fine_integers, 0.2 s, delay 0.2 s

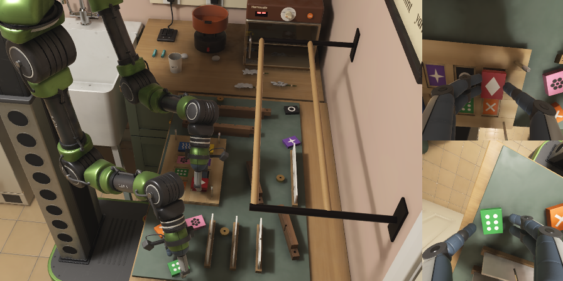R 427 -461 42, 0 0 -100, -49 87 0, 56, tips 0 -37 145, 12 36 146, -12 36 146. L 450 -179 51, 0 0 -100, 0 -100 0, 35, tips 0 26 145, 12 -25 146, -12 -25 146. Base. Camera 575 -1070 1091, -7 72 -69, 99 11 1
42705,-46065,4203,7917,-30383,-63,5613,0,-3707,14536,1151,3609,14645,-1152,3622,14650,44986,-17910,5060,31402,-30,17,3473,0,2641,14487,1151,-2540,14628,-1151,-2544,14628,0,0,0

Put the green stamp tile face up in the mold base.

42820,-45985,2737,7867,-30462,-3,4153,0,-2919,14539,1151,2839,14650,-1151,2852,14654,45016,-17874,3902,31401,-35,24,2028,0,1265,14057,1151,-1333,14326,-1151,-1337,14326,14,-18,-5
